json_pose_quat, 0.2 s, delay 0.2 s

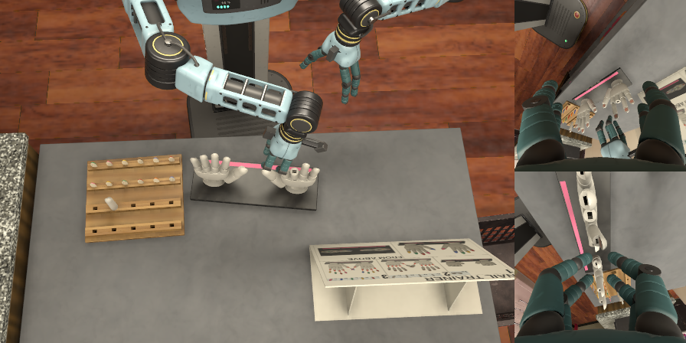R 500 14 203, 4 -28 -96, 94 -32 13, 20, tips 18 -18 130, 19 18 132, -19 18 131, -19 -18 131. L 343 175 276, 15 -21 -96, 81 58 0, 112, tips 18 66 131, 19 -66 131, -19 -66 131, -19 66 131. Base. Camera 994 -103 1445, -35 6 -93, 16 99 0
{"right": {"position": [0.500, 0.014, 0.203], "rotation": [0.124, 0.809, 0.571, -0.065], "gripper": 0.020, "thumb": [0.018, -0.018, 0.130], "index": [0.019, 0.018, 0.132], "middle": [-0.019, 0.018, 0.131], "ring": [-0.019, -0.018, 0.131]}, "left": {"position": [0.343, 0.175, 0.276], "rotation": [0.117, 0.453, 0.882, -0.061], "gripper": 0.112, "thumb": [0.018, 0.066, 0.131], "index": [0.019, -0.066, 0.131], "middle": [-0.019, -0.066, 0.131], "ring": [-0.019, 0.066, 0.131]}, "base": [0.000, 0.000, 0.000]}

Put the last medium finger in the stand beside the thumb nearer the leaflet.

{"right": {"position": [0.515, 0.022, 0.208], "rotation": [0.107, 0.786, 0.599, -0.112], "gripper": 0.018, "thumb": [0.018, -0.017, 0.131], "index": [0.019, 0.017, 0.132], "middle": [-0.019, 0.017, 0.131]}, "left": {"position": [0.344, 0.175, 0.275]}}
